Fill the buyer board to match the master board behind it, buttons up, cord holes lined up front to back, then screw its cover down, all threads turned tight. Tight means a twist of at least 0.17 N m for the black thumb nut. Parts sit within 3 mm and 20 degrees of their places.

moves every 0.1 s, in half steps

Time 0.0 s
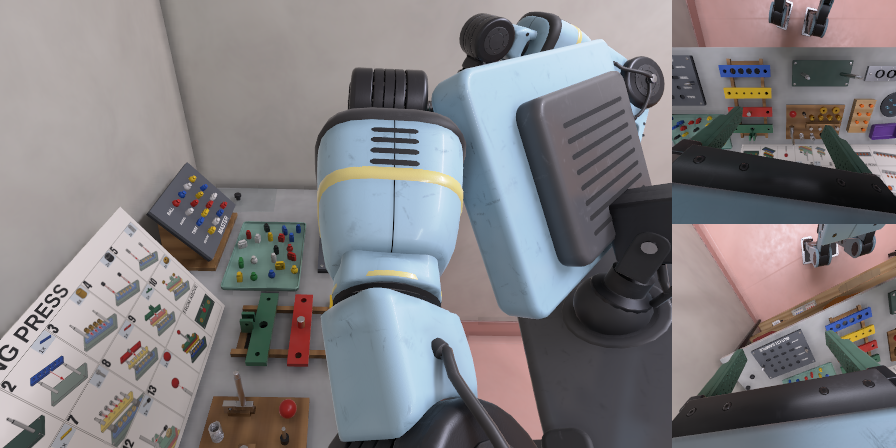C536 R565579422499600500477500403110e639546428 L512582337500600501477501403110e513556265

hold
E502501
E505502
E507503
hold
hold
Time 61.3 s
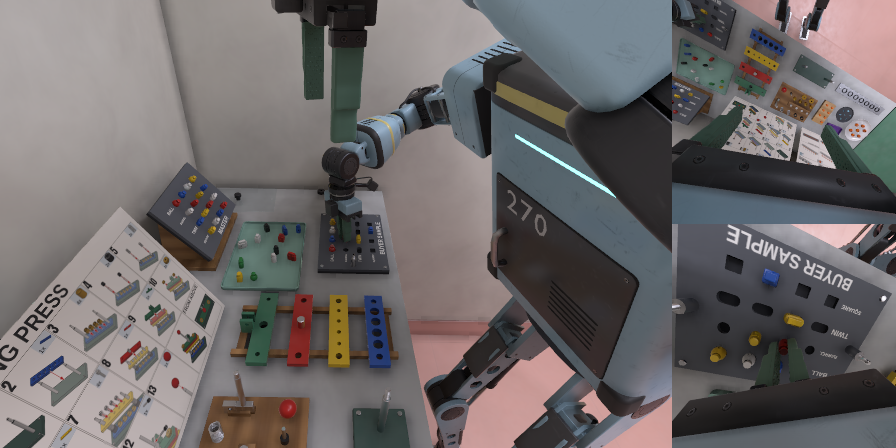C536 R509653446506600493552491415012e564578496 L498530335499600500525501403110e538510280

R502506499520500518500
R501502497512500513500
hold
R500500500
hold
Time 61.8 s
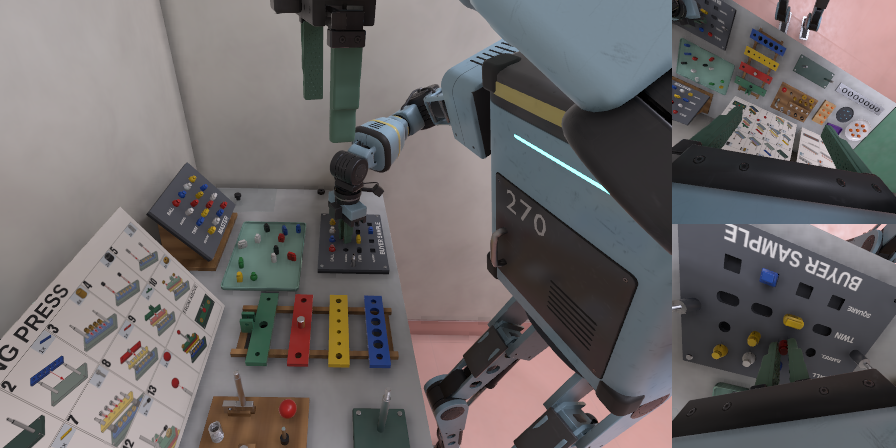C536 R509654446499600500552501415012e564578496 L498530335499600500525501403110e538510280

R500500500500500500510
R500500500500500500509
hold
hold
R500496500
R500474500
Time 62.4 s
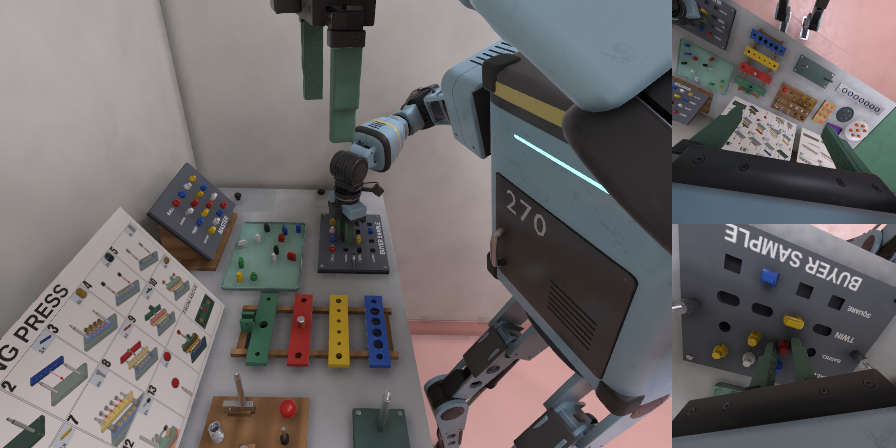C536 R509653446499600500552500415021e564577496 L498530335499600500525501403110e538510280

R497454497
R479466491502498499503
R462490485500494500500
R450502484500494500500
R439504477499494498500
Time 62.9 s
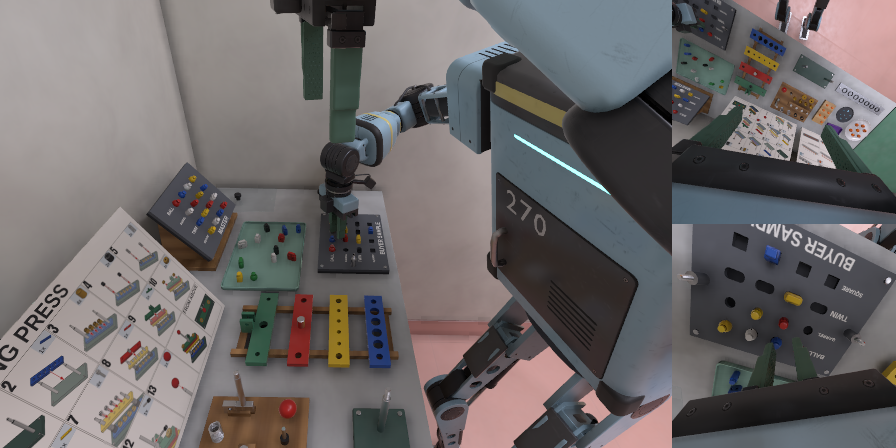C536 R502647443499600500555501416024e558578494 L498530335499600500525501403110e538510280

R427502469500492500500
R419502466501490502500
R410500463500490500500
R407500462500490500500
R406500460501490502500
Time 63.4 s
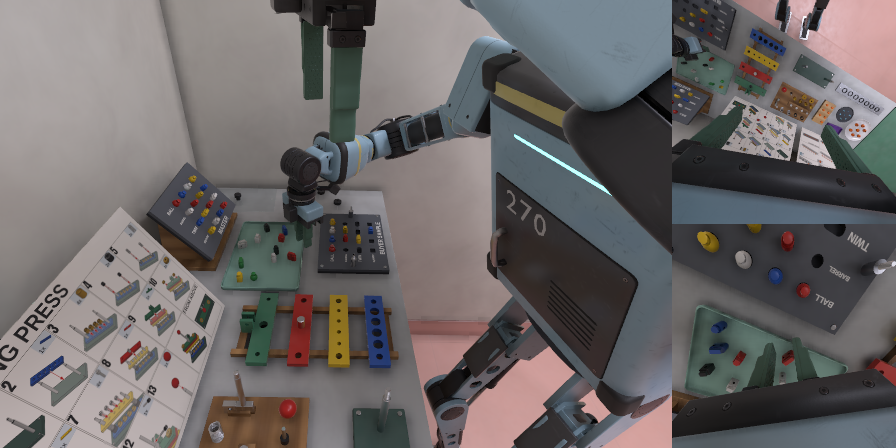C536 R479648433500600500562500421024e542596478 L498530335499600500525500403110e538510280

R410502465501490502500
R423506471501490502500
R447508481501494502500
R477504492
hold
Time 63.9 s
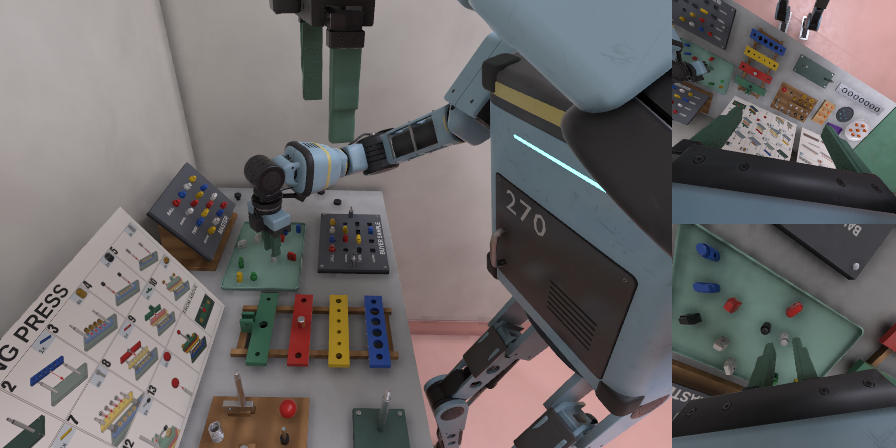C536 R463649426500600500567500426024e529599465 L498530335499600500525501403110e538510280

hold
R500500500
R500510500
R500528500
R503532501
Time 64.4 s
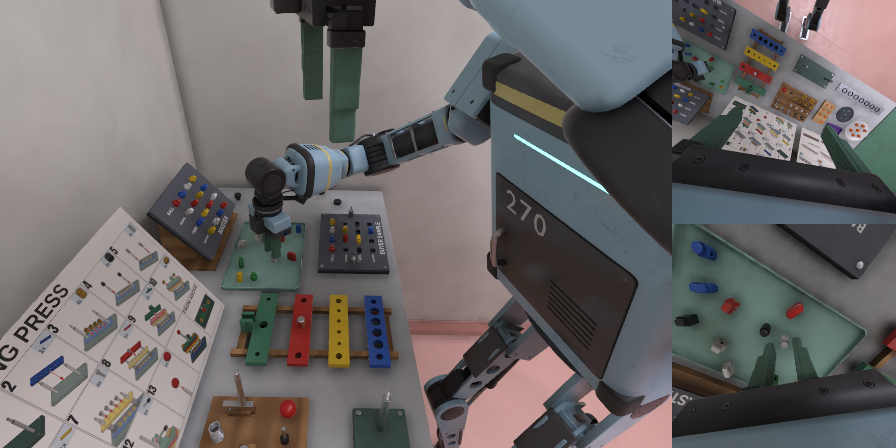C536 R463652426500600500567500426024e530600465 L498530335499600500525501403110e538510280

R500522500498500501500
R500510500
R500504500
hold
R500500500500500500476
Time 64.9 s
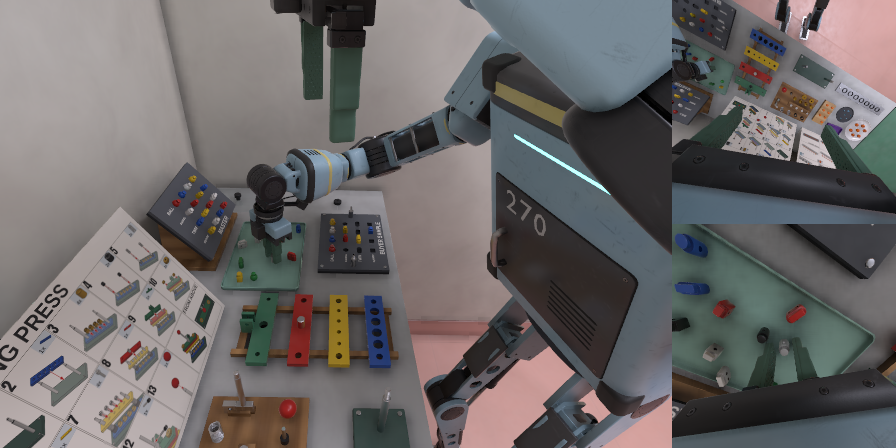C536 R463655426499600500567500426024e530601464 L498530335499600500525501403110e538510280

hold
hold
hold
R500494500
R500464500
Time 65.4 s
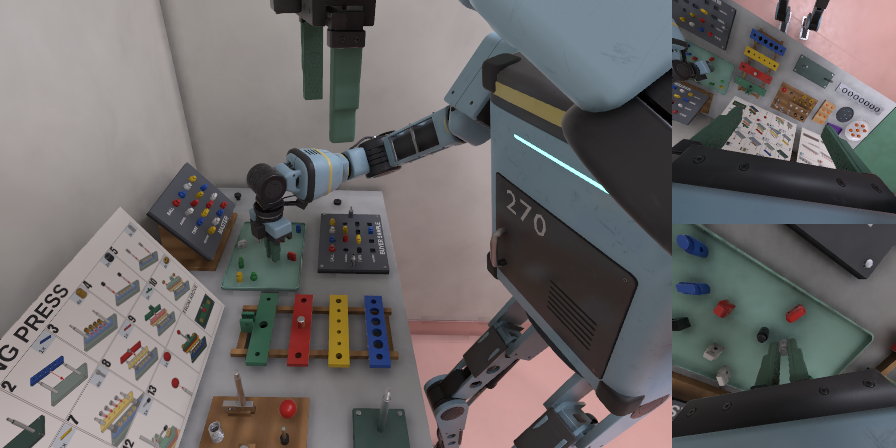C536 R463654426499600499567500426012e530601465 L498530335499600500525501403110e538510280

R504436500500502500500
R533448506498510496500
R563478511494518491500
R583496518492524490500
R590500520492524490500
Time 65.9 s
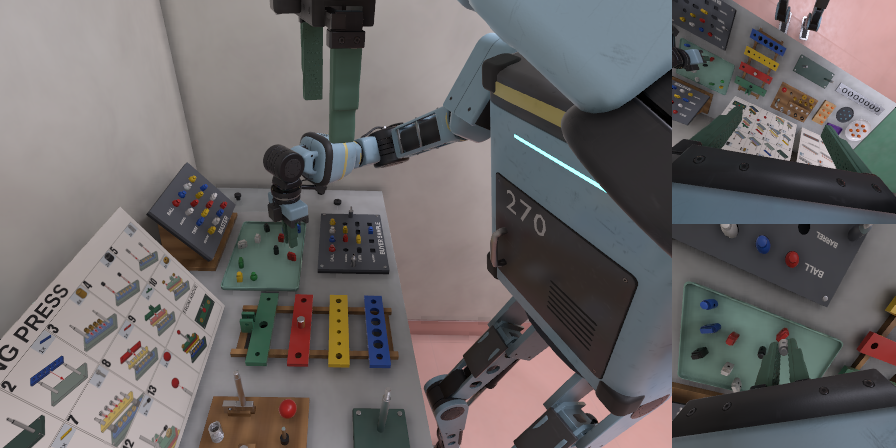C536 R477644429503600495555494417012e537598473 L498530335499600500525501403110e538510280

R594500518494524490500
R594500518494524490500
R596502517494524490500
R593502516494524490500
R581502514495524489500e561468538
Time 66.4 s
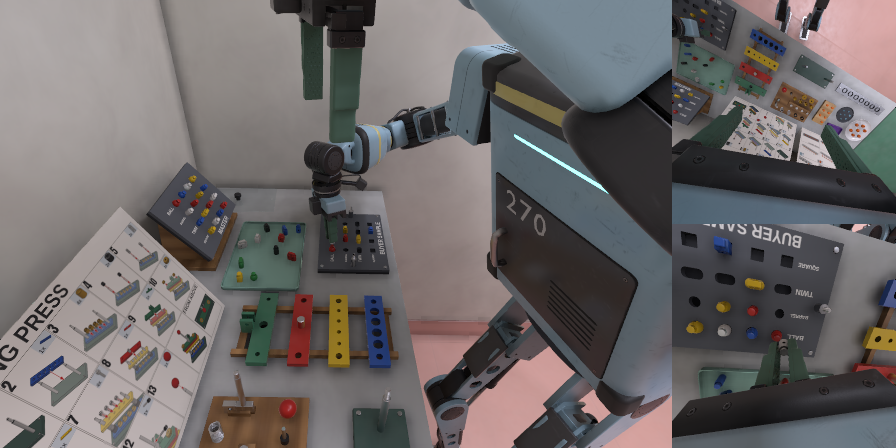C536 R502644434510599488534485407012e555590488 L498530335499600500525501403110e538510280

R565504512495520489500e549478525
R538522508497512493500
R512536504
R500526500
R499510498
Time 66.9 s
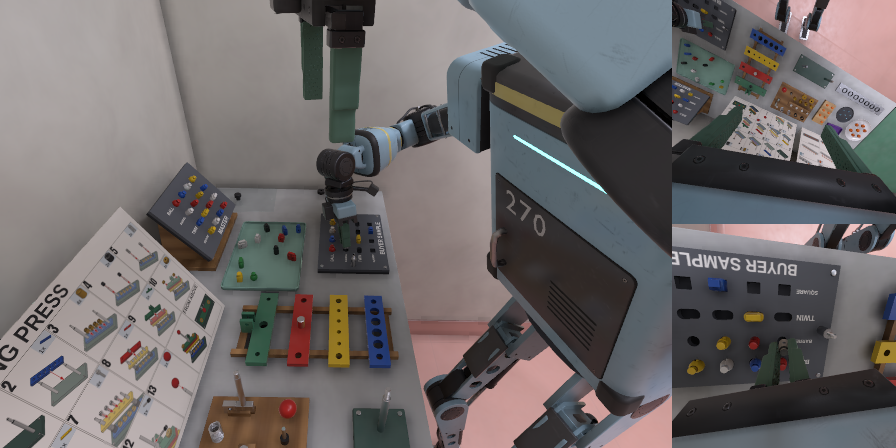C536 R509650436513598486526483405012e563589491 L498530335499600500525501403110e538511280

hold
R500500500
hold
R501508502501504502500
R503516501501508502500
R499514503
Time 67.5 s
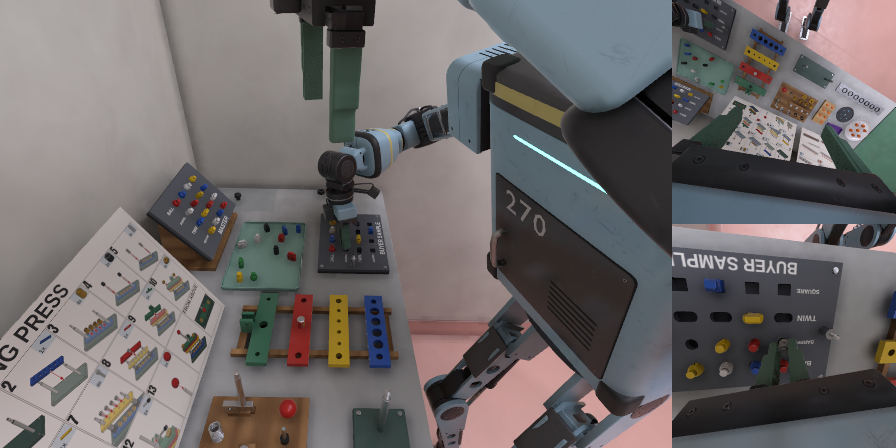C536 R509652436512598486524483404012e564590490 L498530335499600500525501403110e538511280

R495506504501500502500
R495504504507500508500
R498506501514500514500
R500508500518500518500
R501508497518500518500
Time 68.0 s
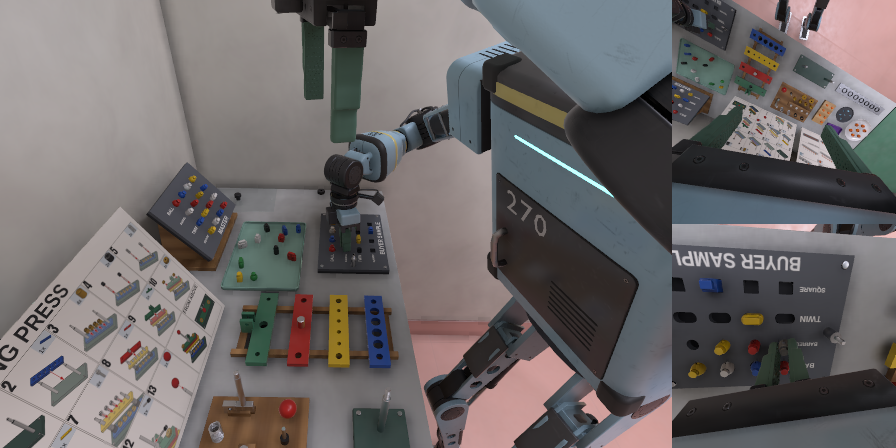C536 R509653436503600494525494403012e565590490 L498530335499600500525501403110e538511280

R501504497513500512500
hold
hold
hold
R500502500497500499510
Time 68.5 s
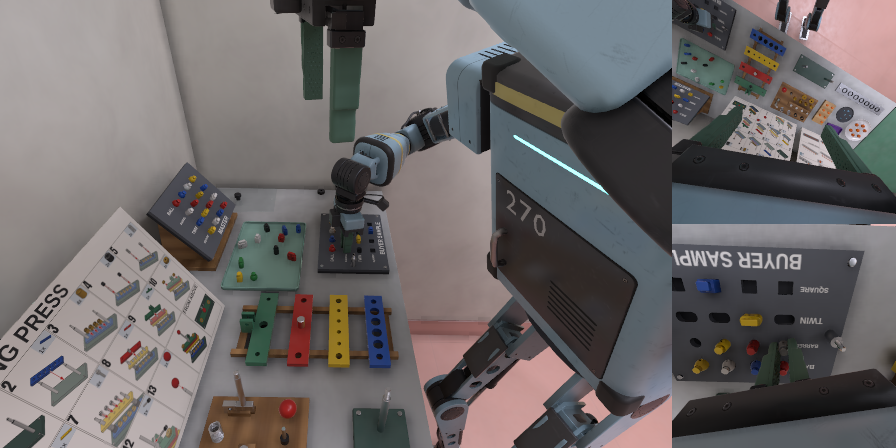C536 R509654436498600500525501403012e565591490 L498530335499600500525501403110e538511280

R500502500500500500509
R500500500500500500500
hold
R501486502
R501460502
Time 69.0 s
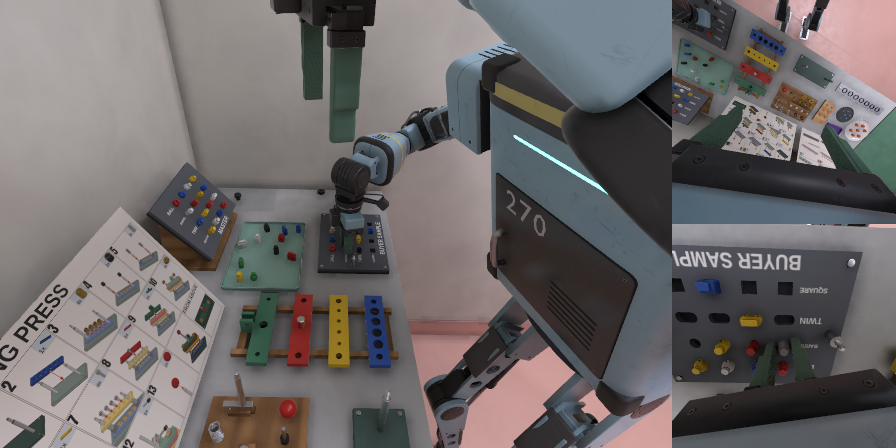C536 R509653436498600499525500403021e565590490 L498530335499600500525501403110e538511280

R483456494500502500505
R454480482
R428498471500504500500
R415502466502504499500
R410502463502504499500
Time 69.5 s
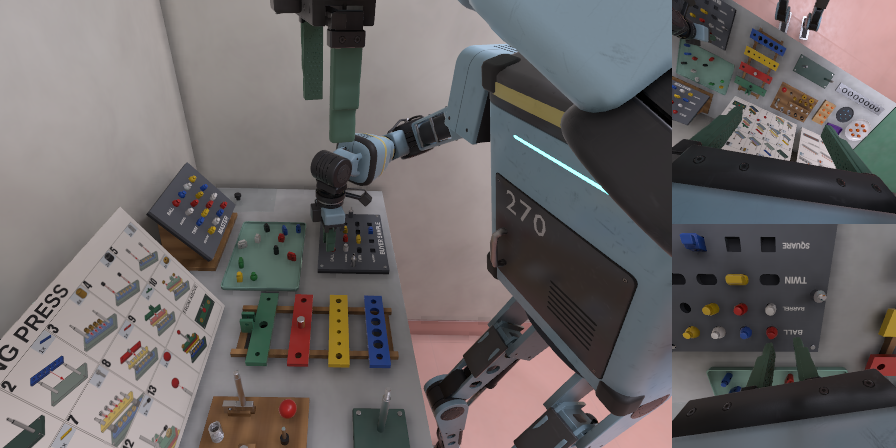C536 R496647430499600500522500402026e553597483 L498530335499600500525500403110e538511280

R409502462500504500500
R410500463
R410500463500504500500
R410500463
R410500463501504502500
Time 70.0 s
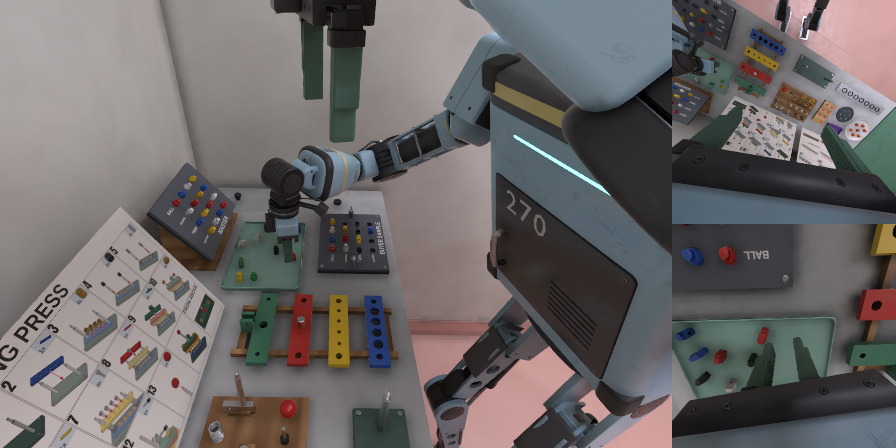C536 R473648420500600500519500402026e533604464 L498530335499600500525500403110e538510280

R408500464501504502500
R408500466500504500500
R416502467500504500500
R426508472499504503500
R449510480
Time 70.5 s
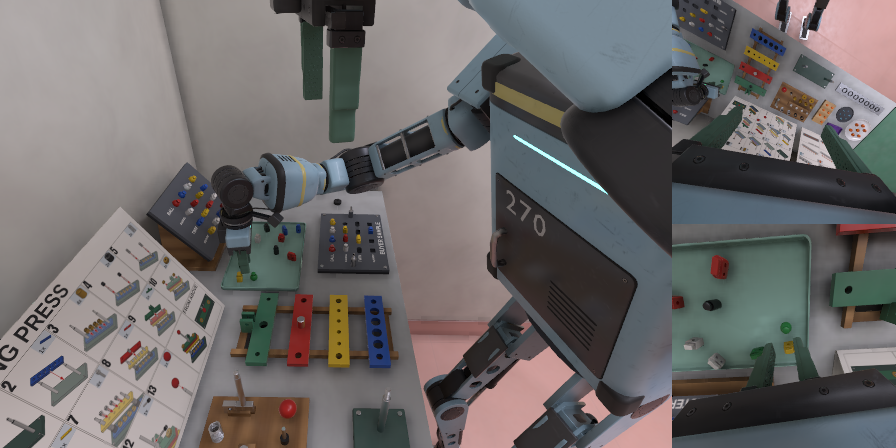C536 R448648409500600500515500401026e516600444 L498530335499600500525501403110e538510280

R479506491501502502500
hold
R501500502
hold
hold
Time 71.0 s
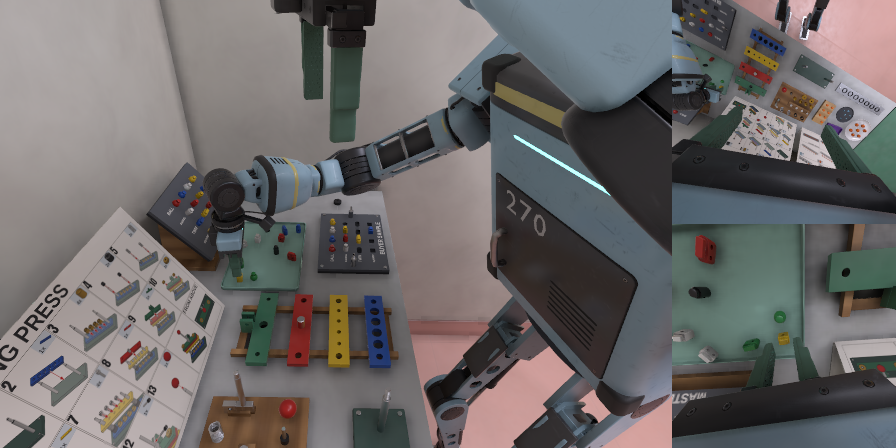C536 R445649408500600500515500401026e515599441 L498530335499600500525501403110e538510280

R500518500500502500500
R501534502500504500500
R500532500
R500516500
R500506500
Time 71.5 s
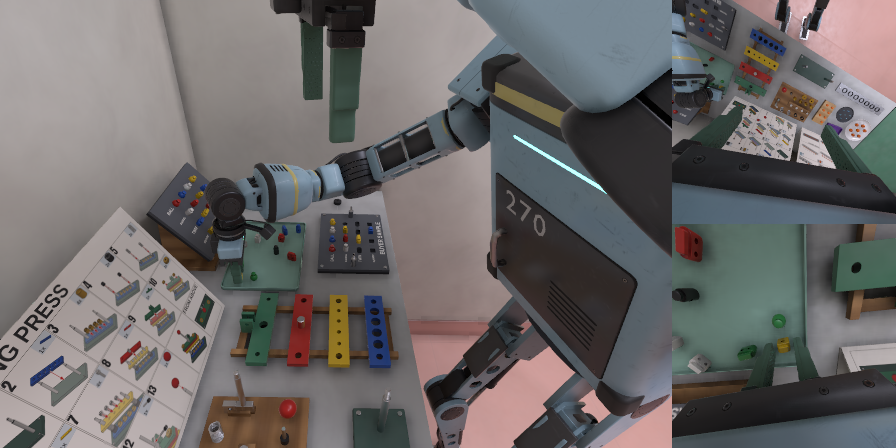C536 R445655408500600500513500401026e515601440 L498530335499600500525501403110e538511280

hold
hold
R500500500500500500474
hold
hold
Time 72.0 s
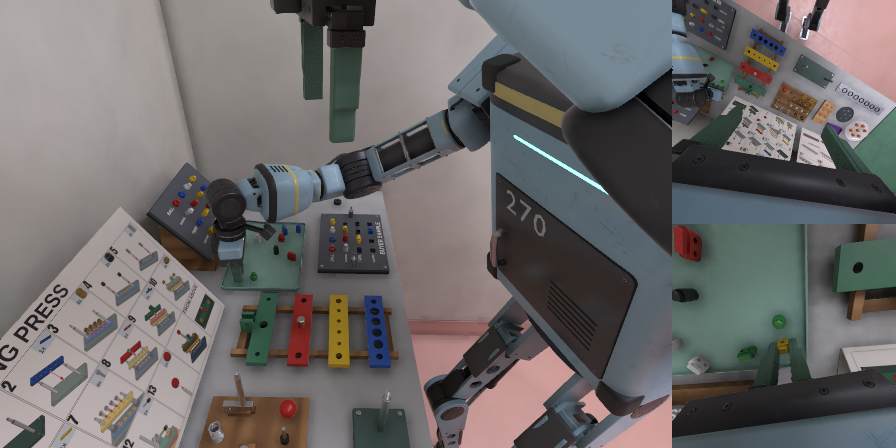C536 R445655408500600500513500401015e515601440 L498530335499600500525501403110e538510280

hold
R500494500
R500464500
R505436502
R535448512497502499500
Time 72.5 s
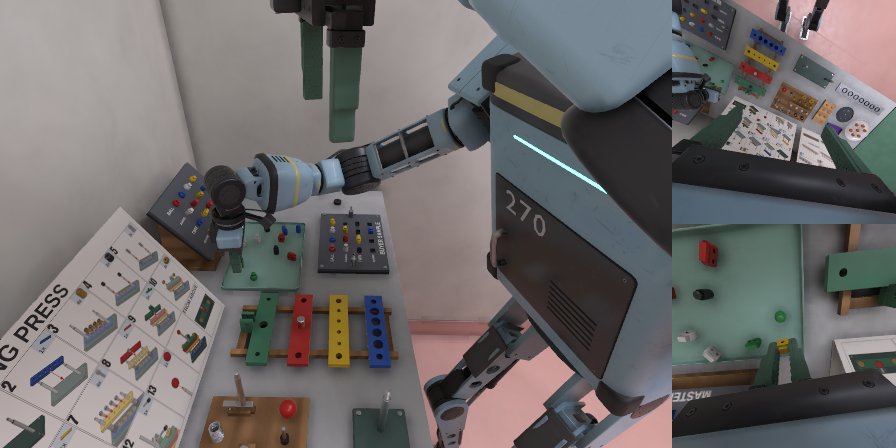C536 R446646409499600500513500401015e515599442 L498530335499600500525501403110e538510280

R568478520496504495500
R589496527495504493500
R596500530495504493500e561510577
R602502532495504493500e563494587
R603502531495504493500e566490583
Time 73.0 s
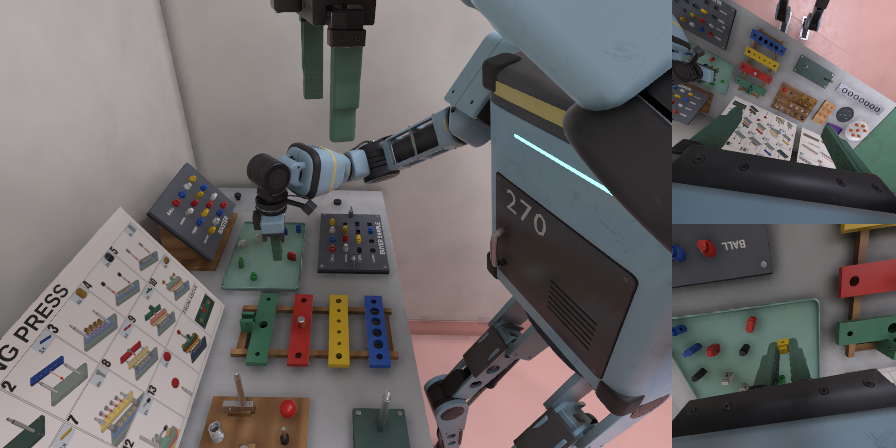C536 R468644416503600496509496400015e529603461 L498530335499600500525501403110e538510280

R603502531495504493500e564476584
R603502531495504493500e565466581
R603500531494506491500
R603502530493506492500e575470562
R601502530493504494500e578462559
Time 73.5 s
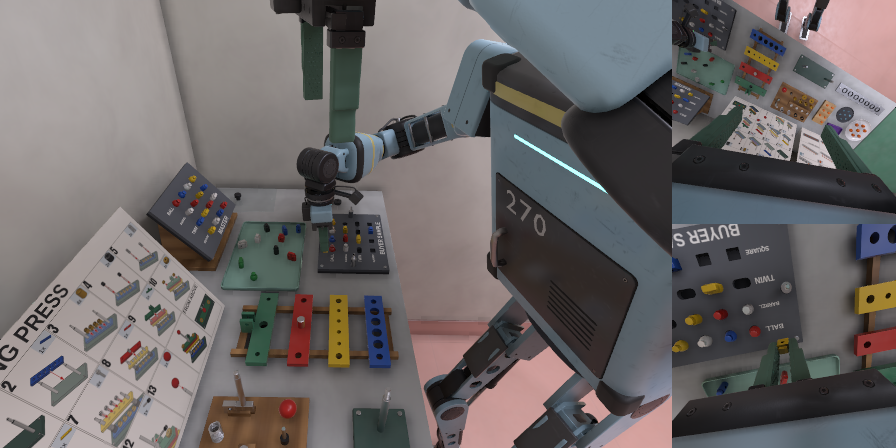C536 R498644426508599491504490401015e548595482 L498530335499600500525501403110e538510280

R599502531496504495500e573446559
R587500529498504494500
R576500523498502494500
R568498518496502495500e557468524
R568502520496504495500e577500510
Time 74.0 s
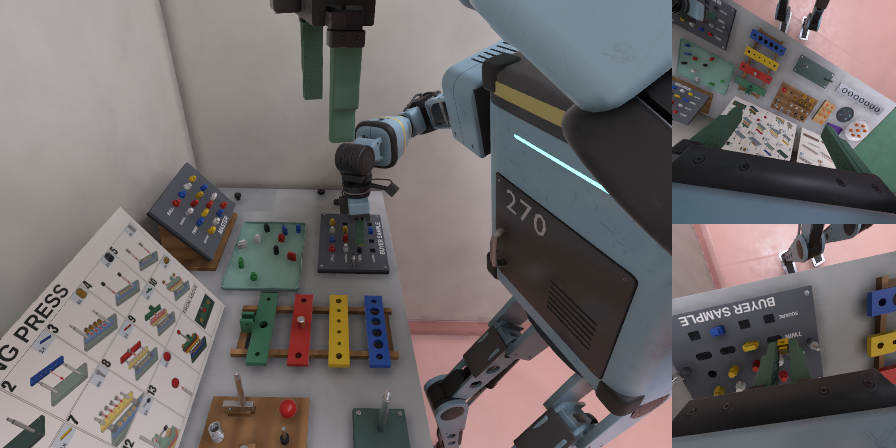C536 R520644433511599487500487401015e565581495 L498530335499600500525501403110e538510280

R565510521496504495500e577506503
R539524512498502496500e543508500
R512536504
R498526501
hold
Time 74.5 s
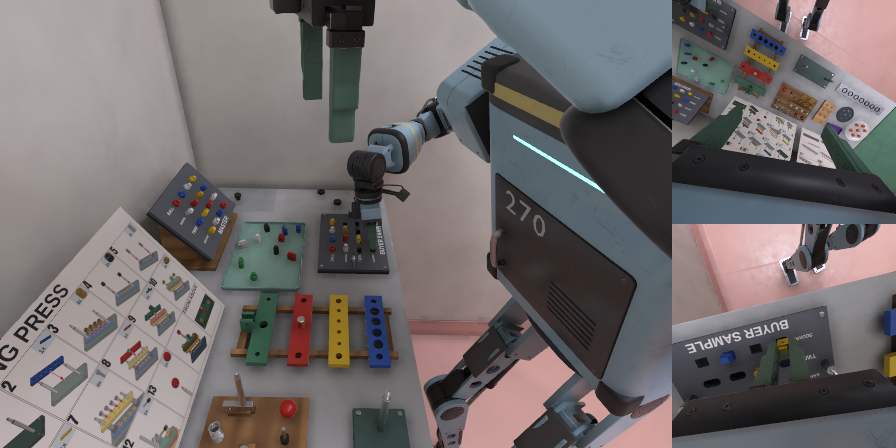C536 R527650436513598486499486401015e576583495 L498530335499600500525501403110e538511280

hold
hold
R501508502
R501516502501500502500
R497514503
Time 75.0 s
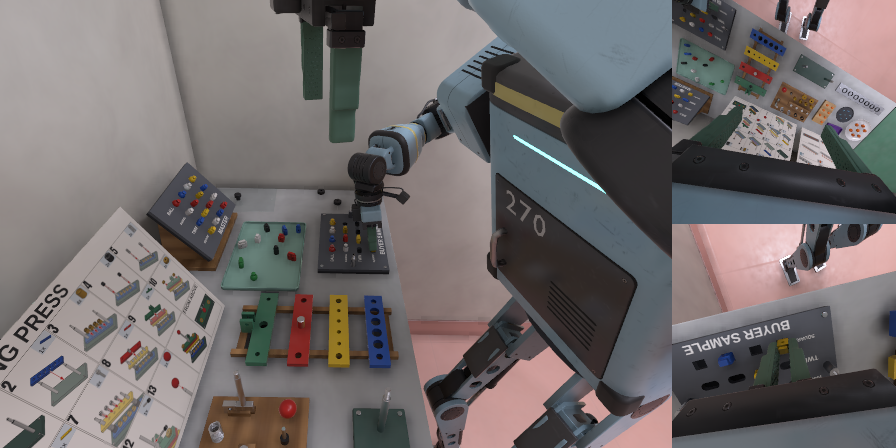C536 R527652436512598486499486401015e576584495 L498530335499600500525501403110e538511280

R494506507501502502500
R495506504506502509500
R498508501515500516500
R500510500520500518500
R502506499518500518500
